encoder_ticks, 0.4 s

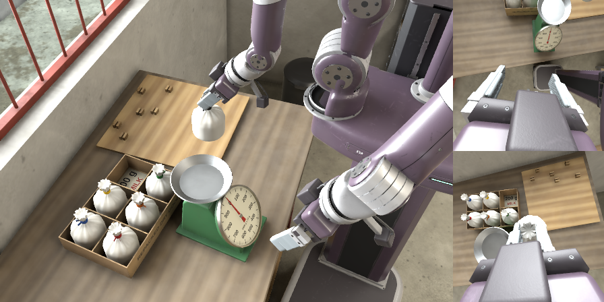R joints 83 -6 50 134 1 -35 -1, 98 -491 1111, 7 -61 -79, -99 -12 1, 31. L joints -33 30 6 97 39 44 -97, 391 -148 1198, -10 -46 -88, -98 21 0, 94. Torso joints 883. Base. Camera 819 -62 1862, -59 -31 -75, -46 89 -1
2988,1976,2611,3570,2058,1647,2042,31,1667,2388,2112,3151,2495,2547,948,94,883,0,0,2048

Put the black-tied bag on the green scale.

2800,1904,2533,3630,2050,1737,2043,0,1667,2389,2112,3151,2495,2547,947,94,883,0,0,2048
